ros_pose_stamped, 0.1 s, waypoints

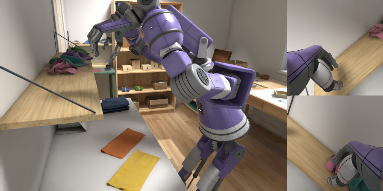R 544 -149 1353, 26 4 -97, 95 17 26, 38, tips 15 20 124, 21 73 125, 4 73 125, -13 74 122. L 541 151 1353, 26 -4 -96, -95 16 -26, 38, tips 15 -20 124, 21 -73 125, 4 -73 125, -13 -74 122. Base. Camera 604 884 1460, -26 -91 -33, -96 26 2
right_pose: {position: {x: 0.5435, y: -0.1492, z: 1.3526}, orientation: {x: 0.636, y: 0.760, z: 0.099, w: 0.086}}
right_gripper: {position: 0.0380}
right_thumb: {thumb_x: 0.0148, thumb_y: 0.0203, thumb_z: 0.1244}
right_index: {index_x: 0.0214, index_y: 0.0734, index_z: 0.1250}
right_middle: {middle_x: 0.0038, middle_y: 0.0733, middle_z: 0.1252}
right_ring: {ring_x: -0.0126, ring_y: 0.0737, ring_z: 0.1218}
left_pose: {position: {x: 0.5414, y: 0.1514, z: 1.3529}, orientation: {x: -0.639, y: 0.758, z: -0.101, w: 0.086}}
left_gripper: {position: 0.0378}
left_thumb: {thumb_x: 0.0149, thumb_y: -0.0203, thumb_z: 0.1240}
left_index: {index_x: 0.0214, index_y: -0.0730, index_z: 0.1254}
left_middle: {middle_x: 0.0039, middle_y: -0.0732, middle_z: 0.1252}
left_ring: {ring_x: -0.0126, ring_y: -0.0740, ring_z: 0.1220}
base: {forward: 0.0000, left: 0.0000, turn_left: 0.000}

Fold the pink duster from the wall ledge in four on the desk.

right_pose: {position: {x: 0.5456, y: -0.1490, z: 1.3522}, orientation: {x: 0.629, y: 0.767, z: 0.089, w: 0.093}}
right_gripper: {position: 0.0378}
right_thumb: {thumb_x: 0.0149, thumb_y: 0.0222, thumb_z: 0.1245}
right_index: {index_x: 0.0214, index_y: 0.0714, index_z: 0.1250}
right_middle: {middle_x: 0.0038, middle_y: 0.0712, middle_z: 0.1252}
right_ring: {ring_x: -0.0126, ring_y: 0.0717, ring_z: 0.1218}
left_pose: {position: {x: 0.5408, y: 0.1514, z: 1.3531}, orientation: {x: -0.639, y: 0.758, z: -0.101, w: 0.086}}
left_thumb: {thumb_x: 0.0150, thumb_y: -0.0202, thumb_z: 0.1240}
left_index: {index_x: 0.0214, index_y: -0.0733, index_z: 0.1251}
left_middle: {middle_x: 0.0039, middle_y: -0.0736, middle_z: 0.1251}
base: {forward: 0.0002, left: 0.0001, turn_left: 0.000}
